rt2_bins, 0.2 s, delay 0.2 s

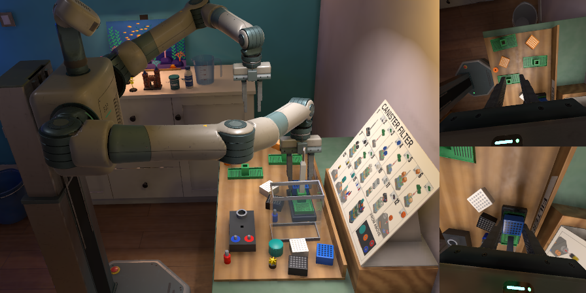R 712 -1 876, 0 -25 -97, 100 1 0, 52. L 566 241 1050, 0 0 -100, 100 1 0, 38. Base. Camera 513 -1119 1720, -5 85 -52, 100 2 -5

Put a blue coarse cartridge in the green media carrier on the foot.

0 128 128 128 128 128 128 157 128 128 128 128 128 128 180 128 128 128
